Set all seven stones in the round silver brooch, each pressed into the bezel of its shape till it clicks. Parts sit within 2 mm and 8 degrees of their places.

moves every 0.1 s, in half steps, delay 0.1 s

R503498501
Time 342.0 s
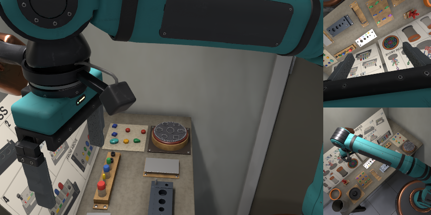C533 R473574328500600500467500406110

E510507
E535523
E569545
E601566
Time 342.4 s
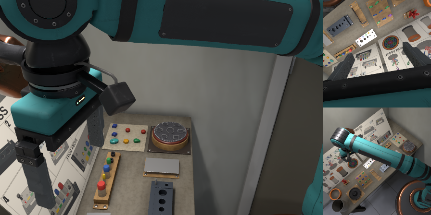C533 R473574328500600500467500406110

E620580
E623581
E607571
E575549
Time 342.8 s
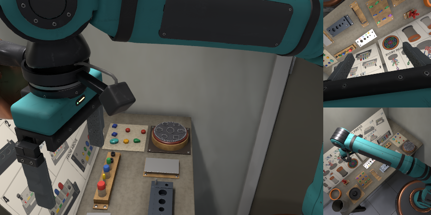C533 R473574328500600500467500406110

hold
hold
hold
hold
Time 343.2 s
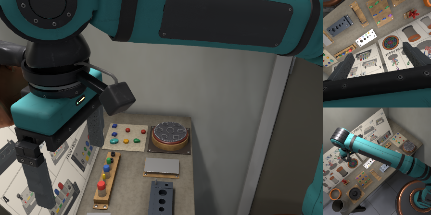C533 R473574328500600500467500406110

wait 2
R503496503500502500460
R503498516500506500460
R505502532500514500460
R506506562500528500460
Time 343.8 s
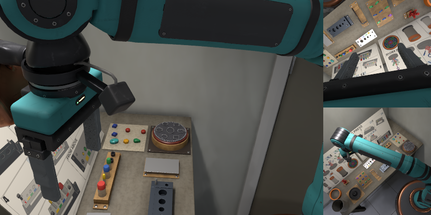C533 R473574329500600500465500406070

R506512588500538500460
R506518611500546500460
R506522623501550502460
R507528630501550502464
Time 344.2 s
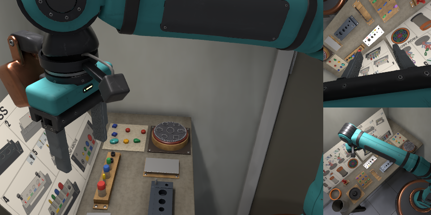C533 R473577345501600500444500417047

R507530631501550502500
R507534631500552500500
R506538630501552501500
R508540630502552501500
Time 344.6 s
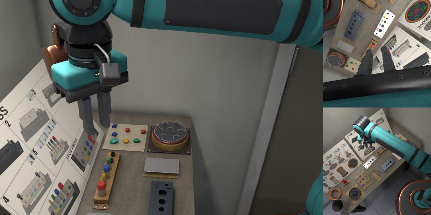C533 R474583367500600499421500438022

R508542629502550501500
R506544628503552499500
R505546628503552499500
R507548626502552501500
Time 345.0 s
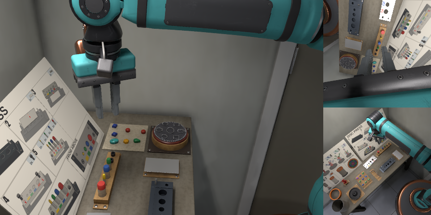C533 R475591390500600499406500466022

R506550626502550501500
R508552625502550500500
R505554624502550500500
R507558623502552500500
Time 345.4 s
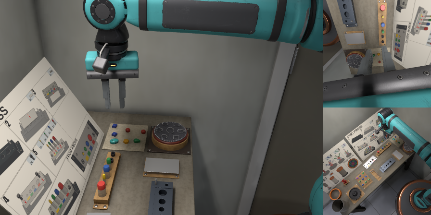C533 R475600412500600499400500496022

R506558620502552500500
R505556608502550500500
R503548595502546500500
R503536571502538500500
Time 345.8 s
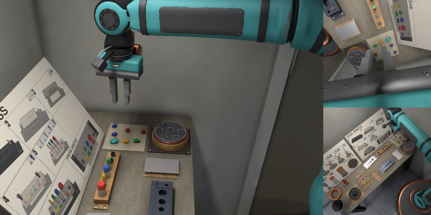C533 R476610432500600499404500527022

R504526551502528499500
R502514527502516499500
hold
hold
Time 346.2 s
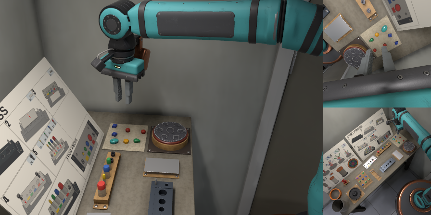C533 R476615441500600500409500542022

R502498499
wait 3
R504496498
hold
R504496498
